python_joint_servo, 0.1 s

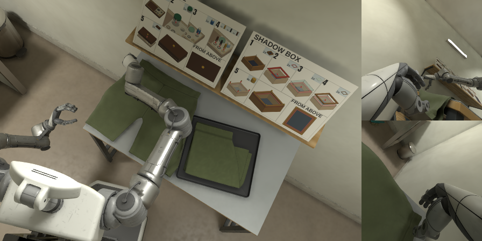R joints 76 32 -92 78 38 -39 24, 813 -41 865, 43 -30 -85, 53 85 -3, 56, tips 13 15 134, 25 87 135, 6 87 135, -11 88 131. L joints 25 48 -89 76 54 82 56, 502 218 764, 17 -98 11, -75 -20 -63, 38, tips 14 -25 134, 25 -78 135, 7 -80 135, -12 -80 132. Torso joints 707. Base. Camera 42 -335 2322, 34 0 -94, 22 -97 8
right.servo_j([1.328, 0.562, -1.606, 1.363, 0.664, -0.674, 0.416])
right.gripper.move(0.056)
right.move_thumb(0.013, 0.015, 0.134)
right.move_index(0.025, 0.087, 0.135)
right.move_middle(0.006, 0.087, 0.135)
right.move_ring(-0.011, 0.088, 0.131)
left.servo_j([0.443, 0.831, -1.551, 1.319, 0.936, 1.437, 0.969])
left.gripper.move(0.038)
left.move_thumb(0.014, -0.025, 0.134)
left.move_index(0.025, -0.078, 0.135)
left.move_middle(0.007, -0.080, 0.135)
left.move_ring(-0.012, -0.080, 0.132)
torso.move(0.707)
base.move(0.000, 0.000, 0.000)

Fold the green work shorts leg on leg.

right.servo_j([1.330, 0.538, -1.612, 1.301, 0.705, -0.631, 0.375])
right.move_ring(-0.011, 0.087, 0.131)
left.servo_j([0.394, 0.782, -1.524, 1.326, 1.008, 1.441, 0.986])
left.gripper.move(0.039)
left.move_thumb(0.014, -0.024, 0.134)
left.move_middle(0.007, -0.079, 0.135)
left.move_ring(-0.012, -0.079, 0.132)
